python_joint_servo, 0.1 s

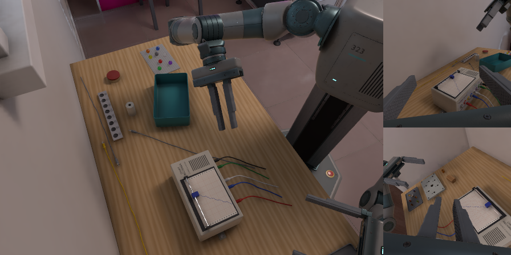R joints 37 65 -8 136 -90 71 44, 514 -252 353, 54 62 -57, 40 -78 -48, 24. L joints 34 1 6 108 79 -97 144, 616 31 288, 17 -97 -16, -98 -18 6, 128. Torso joints 693. Base. Camera 892 -102 948, -44 -32 -84, -57 82 -1
right.servo_j([0.645, 1.143, -0.140, 2.382, -1.565, 1.234, 0.773])
right.gripper.move(0.024)
left.servo_j([0.588, 0.014, 0.107, 1.878, 1.377, -1.686, 2.514])
left.gripper.move(0.128)
torso.move(0.693)
base.move(0.000, 0.000, 0.000)

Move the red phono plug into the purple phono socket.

right.servo_j([0.859, 0.973, -0.381, 2.377, -1.663, 1.422, 1.049])
left.servo_j([0.587, 0.014, 0.108, 1.879, 1.379, -1.686, 2.514])
